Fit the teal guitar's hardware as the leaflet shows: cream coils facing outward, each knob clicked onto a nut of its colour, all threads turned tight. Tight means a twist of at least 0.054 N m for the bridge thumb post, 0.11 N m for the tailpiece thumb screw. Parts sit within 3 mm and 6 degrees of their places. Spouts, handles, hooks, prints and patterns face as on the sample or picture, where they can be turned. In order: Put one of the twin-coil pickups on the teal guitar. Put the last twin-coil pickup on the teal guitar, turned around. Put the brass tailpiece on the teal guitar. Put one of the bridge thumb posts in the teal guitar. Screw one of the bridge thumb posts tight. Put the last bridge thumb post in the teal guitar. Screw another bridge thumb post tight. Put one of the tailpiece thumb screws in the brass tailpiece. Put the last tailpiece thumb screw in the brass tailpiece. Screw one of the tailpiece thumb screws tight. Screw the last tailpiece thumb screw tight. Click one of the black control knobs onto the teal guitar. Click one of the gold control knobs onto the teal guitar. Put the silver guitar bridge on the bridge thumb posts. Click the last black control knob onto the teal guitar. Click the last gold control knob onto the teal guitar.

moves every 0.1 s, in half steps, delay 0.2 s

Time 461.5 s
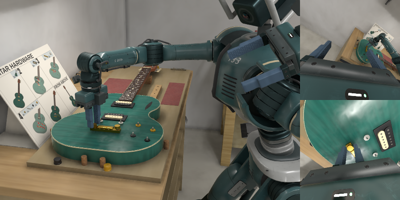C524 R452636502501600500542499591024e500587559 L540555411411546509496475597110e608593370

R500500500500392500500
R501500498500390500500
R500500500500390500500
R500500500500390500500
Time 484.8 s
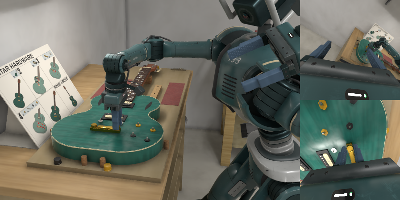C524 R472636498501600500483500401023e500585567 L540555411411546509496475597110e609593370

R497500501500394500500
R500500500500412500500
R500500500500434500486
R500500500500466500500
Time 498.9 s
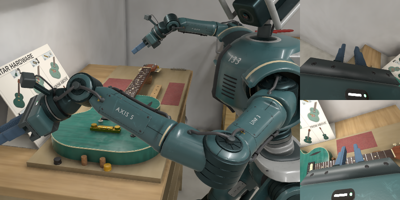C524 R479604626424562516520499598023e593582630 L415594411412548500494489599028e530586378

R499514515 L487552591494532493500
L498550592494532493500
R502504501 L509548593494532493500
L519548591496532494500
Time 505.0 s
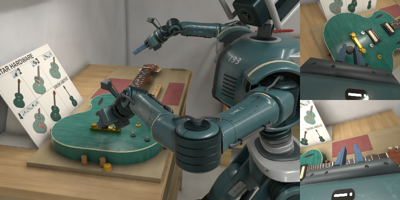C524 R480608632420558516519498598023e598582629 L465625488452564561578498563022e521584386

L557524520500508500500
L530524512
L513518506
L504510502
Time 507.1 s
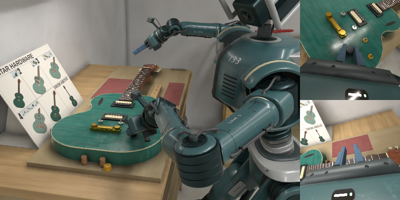C524 R480608632420558516519498598023e598582629 L484636495459564565583498555022e521592386

L500522500497498496500
L500526500495498496500
L501532498494500495500
L500534500
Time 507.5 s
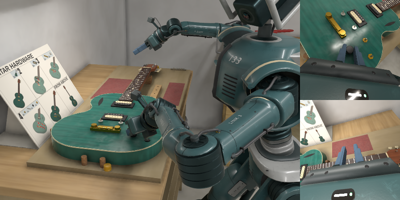C524 R480607632420558516519498598023e598582629 L484636495458563565583498555022e521593386

L500534500
L500530500494498493500
hold
hold
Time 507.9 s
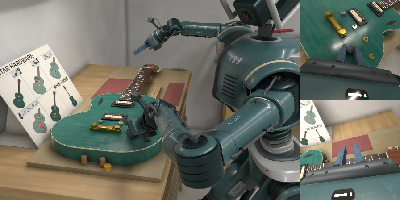C524 R480608632420558516519498598023e598582629 L484637495458564565584499555023e521593386

L500518500497500496500
L501508498
L500502500499498497500
L500496500
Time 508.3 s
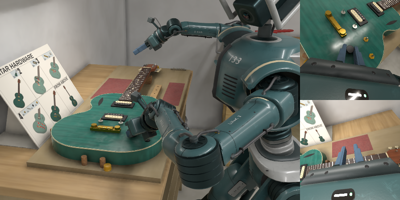C524 R480608632420558516519498598023e598582629 L484637495458564565583499555022e521593386

L500494500500500500500
hold
hold
L500494500502500501510
L500494500502500501508
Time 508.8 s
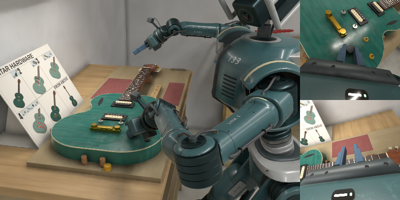C524 R479608632420558516519498598023e598582629 L484637495458564564583498556022e521593386

hold
hold
hold
hold
L501486498
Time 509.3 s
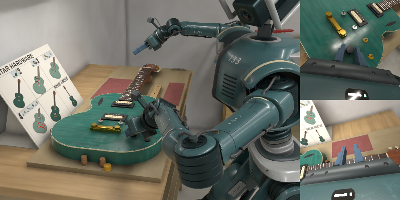C524 R479608632420558516519498598023e598582629 L484636495458564565583498555030e521593386

L501470498
L496458494500502500500
L494456490502504501500
L494470493e503452495
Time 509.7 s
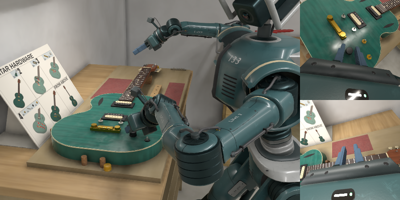C524 R479608632420558516519498598023e598582629 L484633495458564565583498556030e521591385

Le496440503
Le494440508
Le495442511
L500500500e495440515
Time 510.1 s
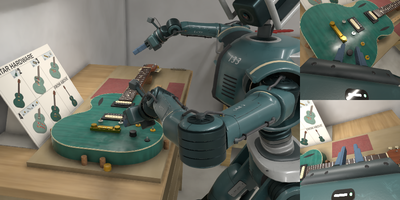C524 R480608632420558516519498598023e598582629 L483627493459563566584498554030e522581384

Le496442518
L499498502e497444516
Le497446521
Le498448523
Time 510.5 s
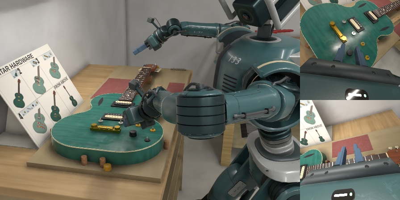C524 R480608632420558516519498598023e598582629 L483627493459563566584498554030e521568387

Le500452524
Le500456524
L500500500502500501500e501460525
L499498502e501462525
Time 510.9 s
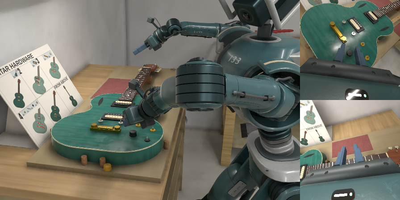C524 R480608632420558516519498598023e598582629 L483627493459564566584498554030e521557392

Le500466522
Le500470522
Le500472522
Le502474523
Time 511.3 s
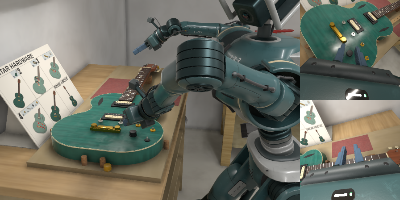C524 R480607632420558516519498598023e598582629 L483627493459563566584498554030e521549397

Le502474523
L500498500e503476521
Le503478521
L501500503e500480522
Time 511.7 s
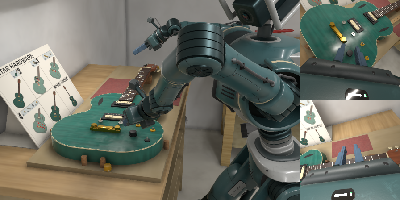C524 R480608632420558516519498598023e598582629 L483627493459563566584498554030e521543402

L494498493502504501500e504494500
L479494466505512503500e517532442
L463496438509518504500
L456508421513522506500
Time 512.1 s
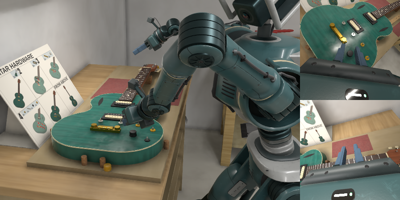C524 R480608633420558516519499598023e598582629 L482626492461563567586498552030e522539405

L453522418513524506500
L456532421511524505500
L463538429509520504500
L474536448507514503500
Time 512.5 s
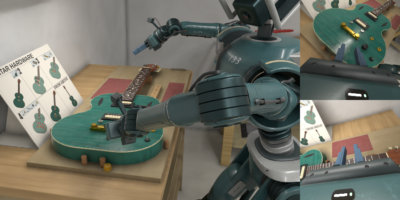C524 R480608632420558516519498598023e598582629 L472629475471555578593498537030e529560382

L483530470505508503500
L493522488502504501500
L497514496
hold
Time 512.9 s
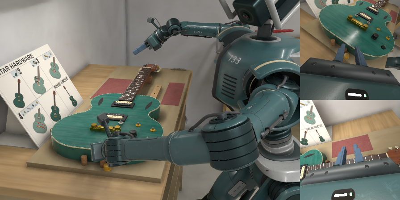C524 R480608632420558516519498598023e598582629 L467636466477550584596498527030e533576376

L500502500
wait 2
L501510503500496500500
L501520503500492500500
L500526500500490500500
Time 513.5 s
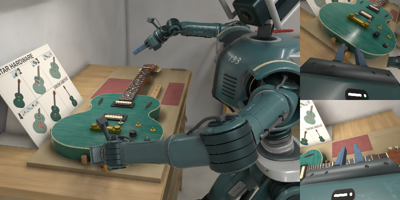C524 R480608632420558516519498598023e598582629 L467637465478550584596498527030e532578376

L500526500500490500500
L500528500
L500528500
L500528500
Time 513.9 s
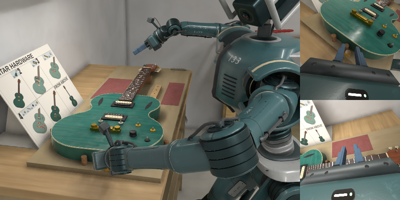C524 R480608632420558516519498598023e598582629 L467642466472550582594498533030e532580376

L500526500
L500520500
L500510500
L500504500
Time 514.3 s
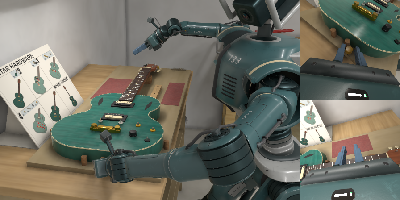C524 R480608632420558516519498598023e598582629 L467648466472550582594498534030e532584376

hold
hold
L500500500500500500470
hold
hold
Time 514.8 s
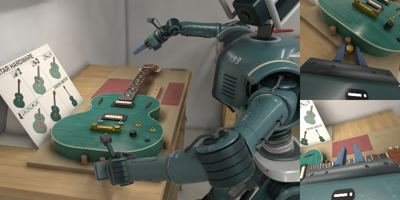C524 R480608632420558516519498598023e598582629 L467650466472550582594498534030e531586376

hold
hold
hold
L500486500
L500470500
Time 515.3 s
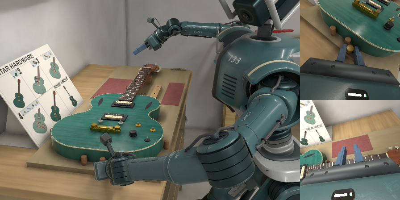C524 R480608632420558516519498598023e598582629 L467650466472550582594498534023e531586376

L500458500
L499452502
L496440514503506499500
L494428531503516499500
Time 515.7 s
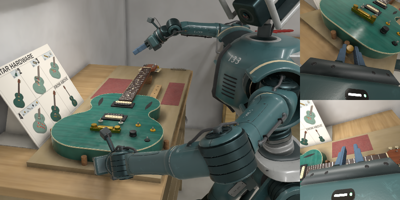C524 R480608632420558516519498598023e598582629 L467646466471550582594498534023e532582376

L491432556504526502500
L489442579505532503500e445482547
L494458597506528501500e437486558
L503468606506520501500
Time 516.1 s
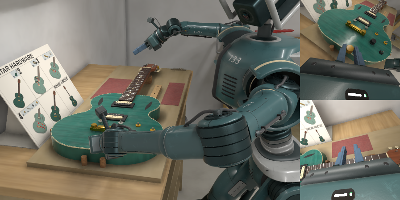C524 R480608632420558516519498598023e598582629 L466630472481549585597498523023e529576379

L517480603504504502500
L529492593502486501500
L537500575500472500500
L539504554498466499500
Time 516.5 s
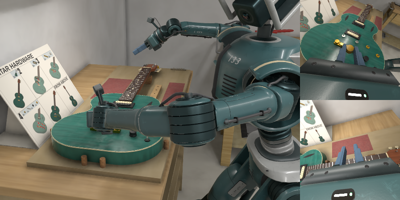C524 R479608632420558516519498598023e598582629 L466623492494545589600498508023e517573391

L537506538498464499500
L535508528498462499500
L533512520496462498500
L533514515496462498500e482464556
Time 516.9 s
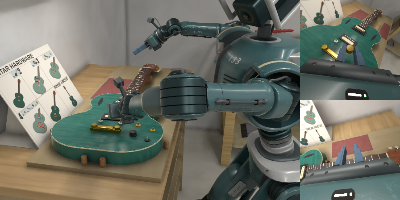C524 R480608632420558516519498598023e598582629 L475624507473546584595498532023e513563399

L532514511496462498500
L531516508496464500500
L530520507497466501500
L526522506498470499500
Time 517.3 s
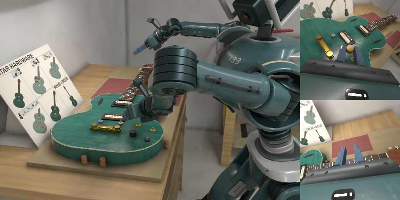C524 R480608632420558516519498598023e598582629 L483627511451549572582497558023e510555411

L515518501498480499500
L507514499500490500500
L502508501
hold
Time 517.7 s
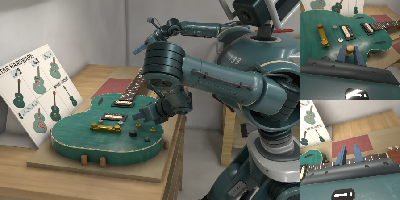C524 R480608632420558516519498598023e598582629 L488631512437551559568499574023e505556423

hold
L500500500
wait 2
L500506500
L500512500
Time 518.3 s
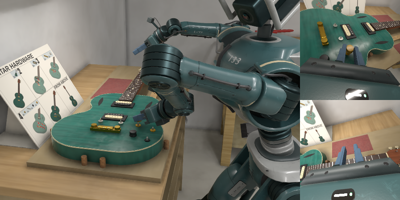C524 R480608632420558516519498598023e598582629 L488632512436550558566498575023e504558424

L500514500
L500516500498500499500
L500514500
L499512502
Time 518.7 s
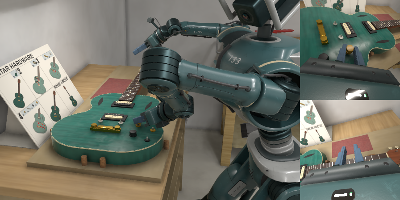C524 R480608632420558516519498598023e598582629 L488634512436550558566498575023e504560425

hold
hold
hold
L500508500
L500512500499500497500
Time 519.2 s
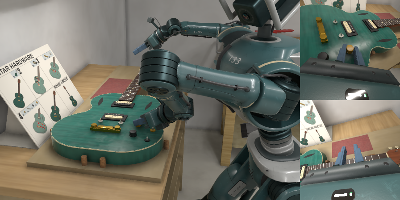C524 R480608632420558516519498598023e598582629 L488636512436551558566499575023e503561425

L500516500
L500520500496500494500
L499524502
R497502501 L499530502
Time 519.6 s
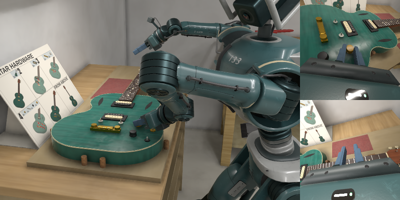C524 R480607632420558516519498598023e598582629 L488636512436550558566498575023e503562425

L499532502494500493500
L500532500
hold
hold
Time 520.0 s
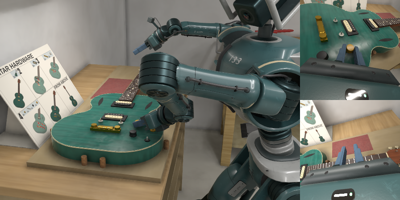C524 R480607632420558516519498598023e598582629 L488638512436551557566499575024e502563425

hold
L502516501496502494500
L502508501497502496500
L502500501499500497500
L502496501
L502494501500500500500
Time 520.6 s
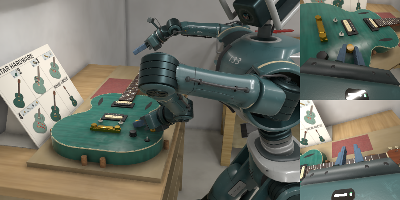C524 R480608632420558516519498598023e598582629 L488638512436551558566499575023e502563425

hold
hold
L502494501502502501510
L502494501502502501508
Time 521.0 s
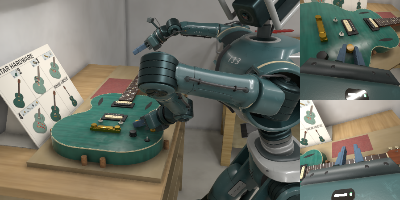C524 R479608632420558516519498598023e598582629 L488638512436552557566498575023e503563425

L501500498500500500500
hold
hold
hold
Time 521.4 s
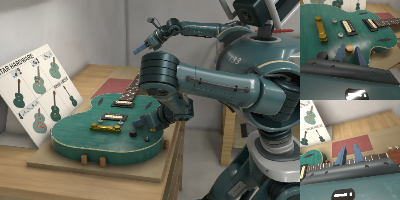C524 R479607632420558516519498598023e598582629 L489637512436551558567498575031e503562425

L500484500
L498466499
L491454496500498500500
L476452491500496500500
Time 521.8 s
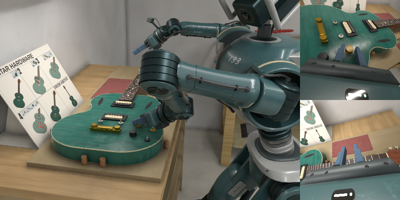C524 R479608632420558516519498598023e598582629 L488636512436551558566498575031e503561425

L447454477498494499500e529448472
L421456465499490497500
L411460453499488497500
L409464445498488499500
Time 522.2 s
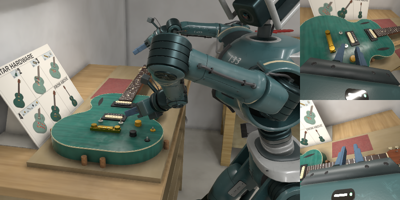C524 R479608632420558516519498598023e598582629 L480624509434552555564499577031e508551420

L410466437498486499500e527480462
L414470430497484496500e523500451
L422472423497484496500e521516441
L429474415499484497500e522522440
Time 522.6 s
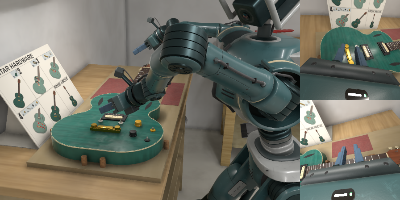C524 R479608632420558516519498598023e598582629 L460617496430553548555499583031e514545411

L440476407499484497500e527524440
L450478401497484496500e532526438
L461480395497484496500e535532435
L472482391497484496500e541538433
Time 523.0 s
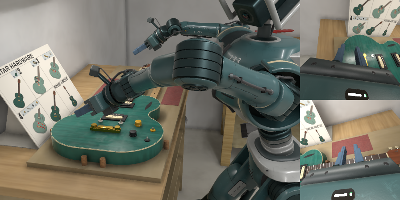C524 R479608632420558516519498598023e598582629 L446611480427555540546498589031e520549398

L485486387497484496500e548536436
L494488386498486499500e553536439
L504488389498486499500e561528442
L513492389499486497500e562534448
